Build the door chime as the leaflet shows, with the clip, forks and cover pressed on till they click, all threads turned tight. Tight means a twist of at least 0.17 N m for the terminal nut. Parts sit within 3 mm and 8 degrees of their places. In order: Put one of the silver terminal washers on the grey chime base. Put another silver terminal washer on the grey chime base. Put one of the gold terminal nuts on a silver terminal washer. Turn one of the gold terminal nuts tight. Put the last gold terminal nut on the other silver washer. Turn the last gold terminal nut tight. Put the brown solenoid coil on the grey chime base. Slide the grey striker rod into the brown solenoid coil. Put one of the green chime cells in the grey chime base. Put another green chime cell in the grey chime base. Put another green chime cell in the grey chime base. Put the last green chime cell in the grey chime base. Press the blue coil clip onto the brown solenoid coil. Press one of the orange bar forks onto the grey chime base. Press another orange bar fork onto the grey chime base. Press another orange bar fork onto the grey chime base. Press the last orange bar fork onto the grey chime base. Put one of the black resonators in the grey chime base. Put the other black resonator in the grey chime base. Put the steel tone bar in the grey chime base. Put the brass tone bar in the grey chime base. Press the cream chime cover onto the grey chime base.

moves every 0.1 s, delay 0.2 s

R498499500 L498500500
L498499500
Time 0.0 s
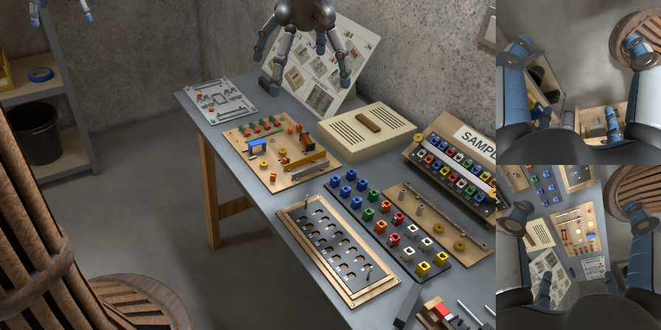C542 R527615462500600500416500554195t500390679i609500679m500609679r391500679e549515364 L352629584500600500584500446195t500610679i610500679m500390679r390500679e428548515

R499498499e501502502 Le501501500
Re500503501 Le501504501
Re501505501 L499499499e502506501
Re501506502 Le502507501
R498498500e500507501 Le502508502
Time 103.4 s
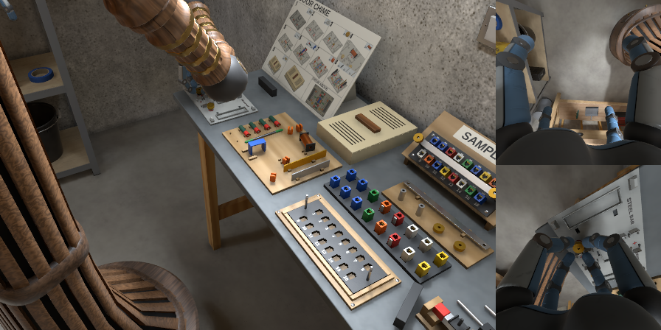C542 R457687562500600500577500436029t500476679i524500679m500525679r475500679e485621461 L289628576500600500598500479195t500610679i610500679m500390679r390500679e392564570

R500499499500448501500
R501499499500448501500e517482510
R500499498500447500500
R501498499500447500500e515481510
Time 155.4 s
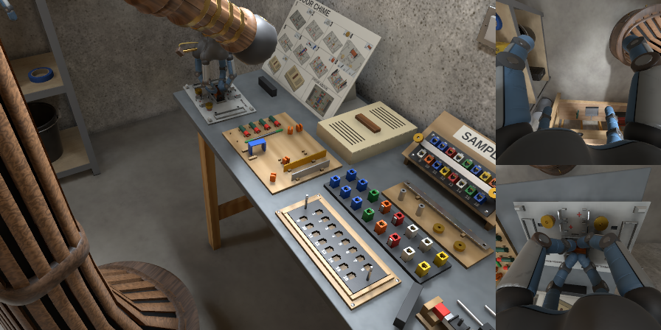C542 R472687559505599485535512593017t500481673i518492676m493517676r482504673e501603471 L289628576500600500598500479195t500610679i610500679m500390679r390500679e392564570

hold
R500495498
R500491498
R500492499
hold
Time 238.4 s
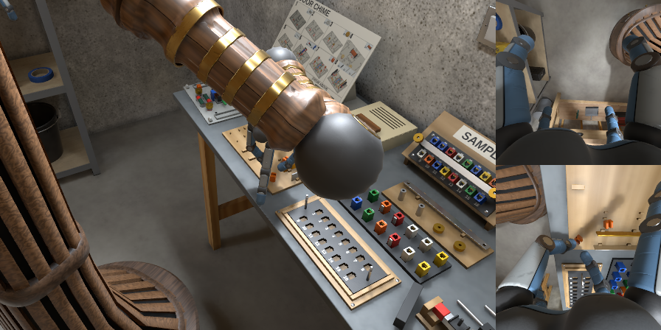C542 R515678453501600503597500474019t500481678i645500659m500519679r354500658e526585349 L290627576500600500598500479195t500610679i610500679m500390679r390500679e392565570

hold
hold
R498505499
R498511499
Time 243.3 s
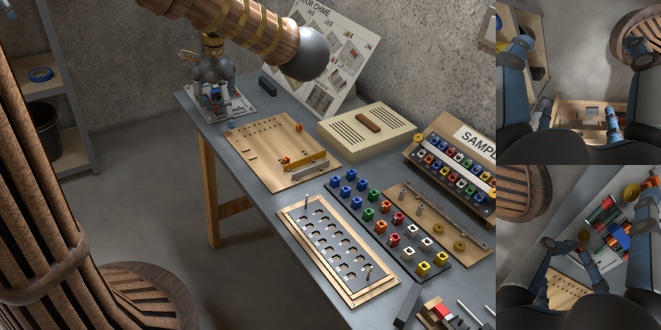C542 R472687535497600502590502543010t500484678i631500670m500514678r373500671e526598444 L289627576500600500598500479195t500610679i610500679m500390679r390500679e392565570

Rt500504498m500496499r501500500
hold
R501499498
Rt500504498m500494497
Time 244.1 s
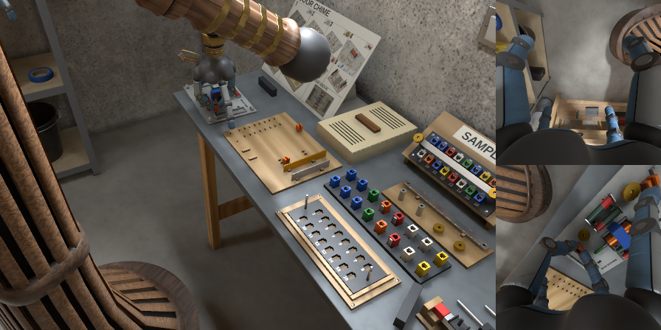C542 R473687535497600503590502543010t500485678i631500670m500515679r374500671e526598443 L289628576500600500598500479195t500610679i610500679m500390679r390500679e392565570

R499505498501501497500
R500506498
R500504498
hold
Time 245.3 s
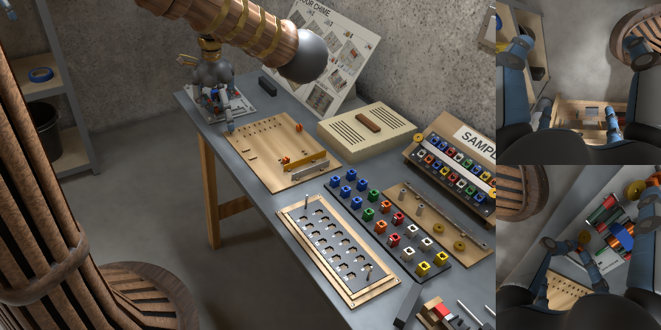C542 R472689535501600504591498542012t500484678i631500669m500516679r374500671e525600444 L289628576500600500598500479195t500610679i610500679m500390679r390500679e392565570

hold
Rt500499500i507500495r490500494
R500498499i510500493r487500492
R500492499r487500491
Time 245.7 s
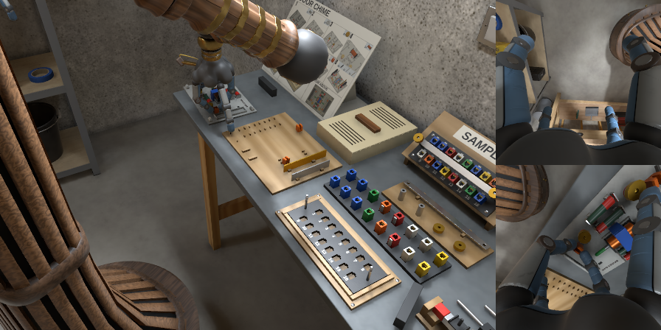C542 R472689535501600504591498542017t500481678i631500670m500518679r374500671e525600444 L289628576500600500598500479195t500610679i610500679m500390679r390500679e392565570

R500486498i506500495r490500492
R501489498i505500496m500500499r493500494
Ri505500496
R500499499i504500496
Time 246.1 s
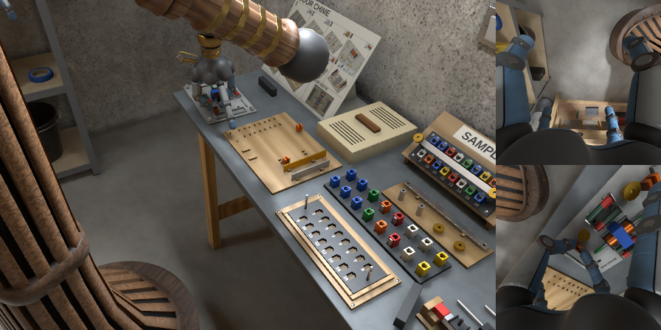C542 R472686535501600504591498542018t500481678i640500663m500519679r359500662e526599444 L289628576500600500598500479195t500610679i610500679m500390679r390500679e392565570

Rt500502500i503500497m500497500r498500499
Rt500504500m500496500
Rt500504500m500496500
Rt500504500m500495500
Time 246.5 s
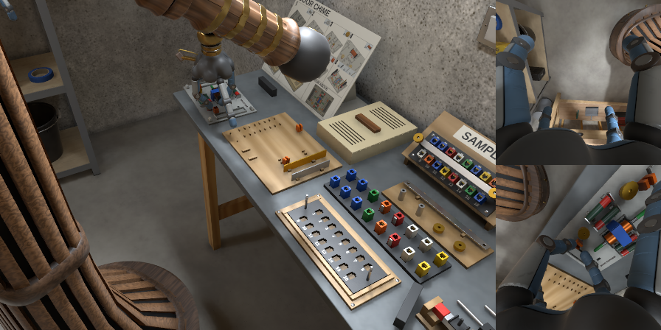C542 R473685535501600504591498542016t500482678i642500661m500518679r354500657e526598444 L289628576500600500598500479195t500610679i610500679m500390679r390500679e392565570

Rt500504500m500495500
Rt500504500m500495500
Rt500504500m500495500
Rt500504500m500495500
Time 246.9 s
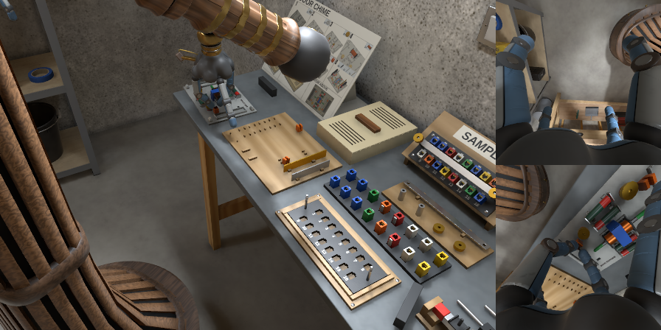C542 R473685535501600504591498542005t500488679i642500661m500512679r354500657e526598444 L289628576500600500598500479195t500610679i610500679m500390679r390500679e392565570

R500500499t500504500
R500502499t500502499i503500497m500495497r501500501
R500504498t500505497i499500500m500492495r505500504e499499503
R500505498t500504498i498500502m500493497r506500505
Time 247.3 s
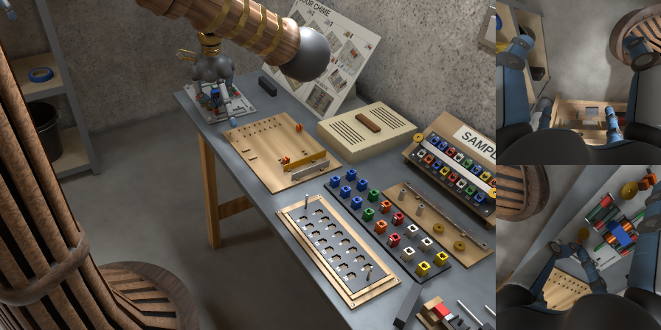C542 R473685535501600504591498542000t500491679i642500661m500509680r354500657e526598444 L289628576500600500598500479195t500610679i610500679m500390679r390500679e392565570

R500506498t500505498i498500501m500492496r507500505
R500508498i499500501r508500506
R500511498i499500501r508500506
R500513498r508500505
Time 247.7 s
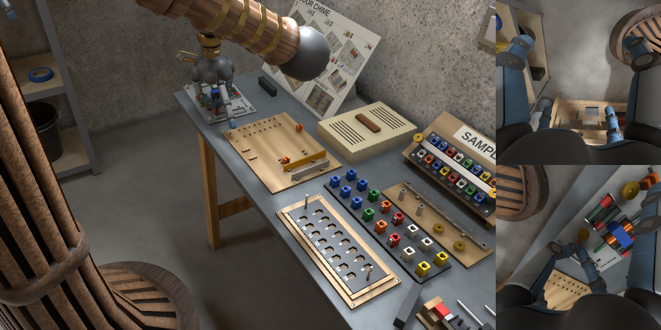C542 R473686535501600504591497542000t500492679i636500666m500507679r361500663e526598444 L289628576500600500598500479195t500610679i610500679m500390679r390500679e392564570

R500515498i499500500r507500505
Rr506500503
Ri499500500
Ri495500503r502500501
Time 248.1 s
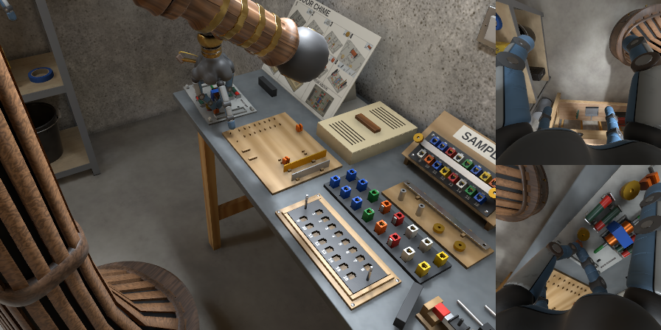C542 R473687535501600505591497542000t500492679i635500667m500507679r370500669e526599444 L289628576500600500598500479195t500610679i610500679m500390679r390500679e392565570

Ri493500505
R500513498t500505497i494500504m500491495r499500500
R500506498t500509495i495500503m500485492r501500501
R500498498t500512493i496500502m500481489r505500503
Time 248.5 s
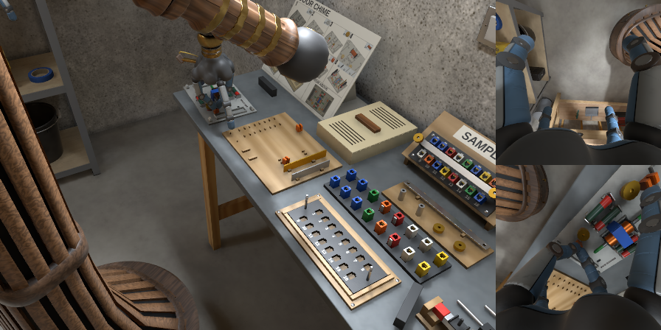C542 R473687535501600504591497542000t500492679i629500670m500507679r373500671e526599444 L289628576500600500598500479195t500610679i610500679m500390679r390500679e393565570

R500494498i494500503m500481488r507500504
R499492498i493500503m500481488r507500503e502495502
R499489497i493500503r506500503e503493503
R501486497500499500500i494500503r504500502
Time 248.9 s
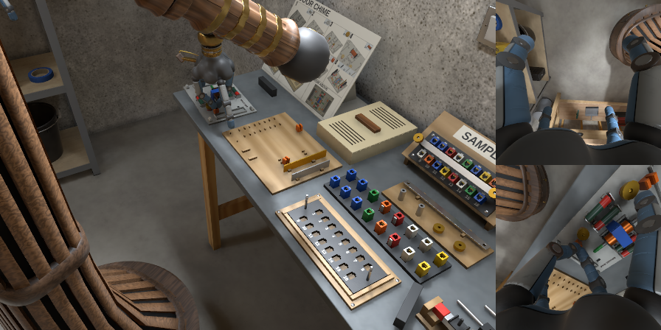C542 R473685535501600504591498542000t500493679i623500673m500506679r378500674e526598444 L290628576500600500598500479195t500610679i610500679m500390679r390500679e392565570

R509479495500496500500r503500501
R519475492499491500500
R535480486498483499500t500506495i507500497m500489492r493500496e522473489
R548488481497474498500t500496498i517500491m500502497r483500491e526468484
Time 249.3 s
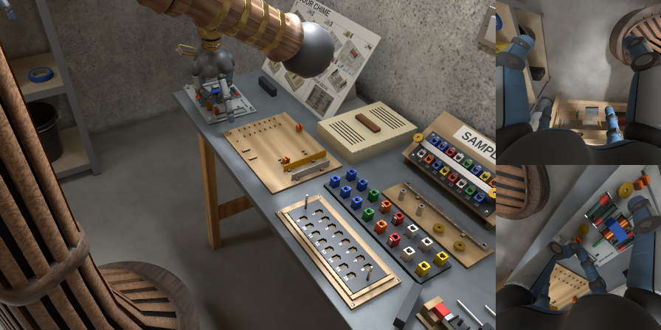C542 R475678533501600504589497546000t500493679i616500677m500506679r384500677e530593442 L289628576500600500598500479195t500610679i610500679m500390679r390500679e392564570

R555494478496468498500t500489500i517500490m500512500r477500486e525468481
R555498478496465498500t500489501i516500489m500513501r482500488e522468481
R555500478497463496500i515500489r487500491e520467482
R554500478497463495500t500498501i511500491r492500494e518468482
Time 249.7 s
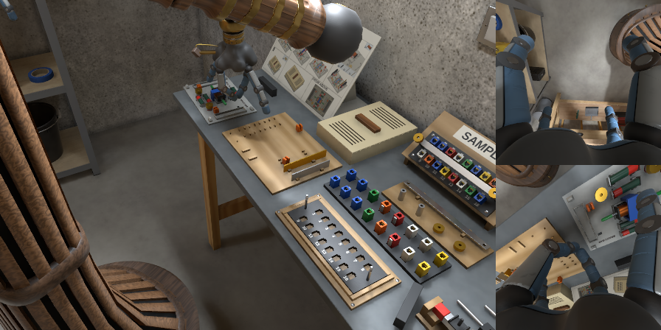C542 R493673526502600501568498574002t500488677i630500669m500509677r368500668e539582435 L289628576500600500598500479195t500610679i610500679m500390679r390500679e392565570

R553499478497464496500m500501501e516470480
R553499478498465496500t500501500e514471478
R551502479499469496500e511477477
R545506481500475496500e507485481
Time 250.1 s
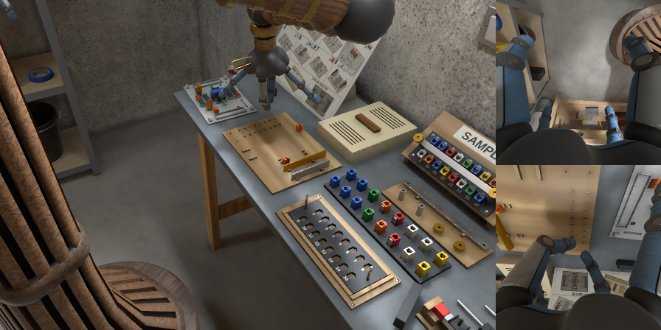C542 R517673517508600499517499598019t500481679i645500659m500519679r354500658e548568425 L289627576500600500598500479195t500610679i610500679m500390679r390500679e392565570

R530511487500484497500
R515513493500491498500
R504509497500496499500
hold
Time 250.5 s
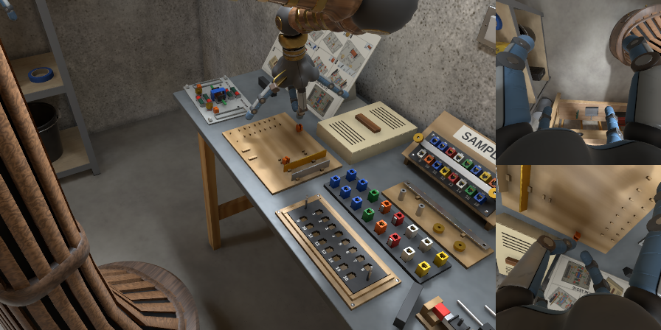C542 R537677508513599503478500597018t500481679i645500658m500519679r354500658e551561415 L290627576500600500598500479195t500610679i610500679m500390679r390500679e392564570

hold
hold
hold
hold
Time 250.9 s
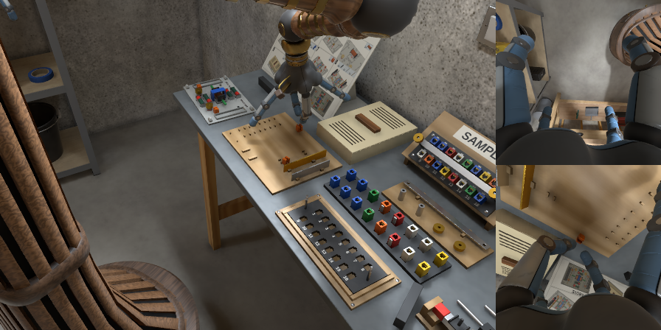C542 R537679508514599503476500597018t500481679i645500658m500519679r354500658e551561415 L290627576500600500598500479195t500610679i610500679m500390679r390500679e392565570

hold
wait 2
R499505499500499500500
R498511499500498500500
R499515499
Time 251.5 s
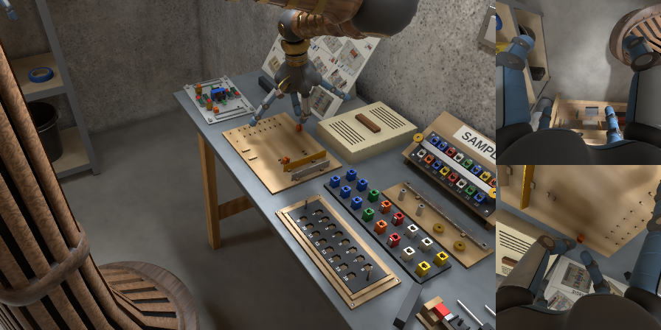C542 R537679508514599503476500597018t500481679i645500658m500519679r354500658e551561415 L290627576500600500598500479195t500610679i610500679m500390679r390500679e392565570

R500516499500499500500
R499513499
R499508499
R499503499
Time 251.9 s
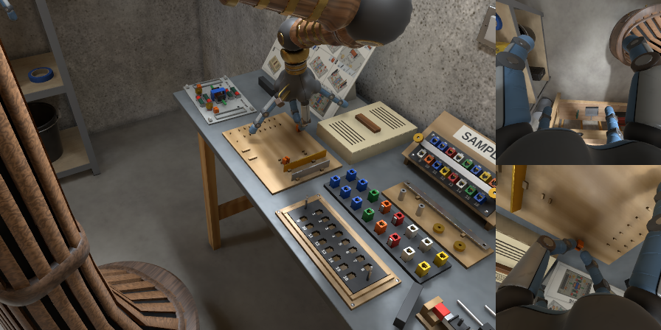C542 R537686508513599503473500596018t500481679i645500658m500519679r354500658e550565416 L290627576500600500598500479195t500610679i610500679m500390679r390500679e392565570

hold
hold
Rt500503500m500496500
R500500499t500505500m500494500
Rt500505500m500494499
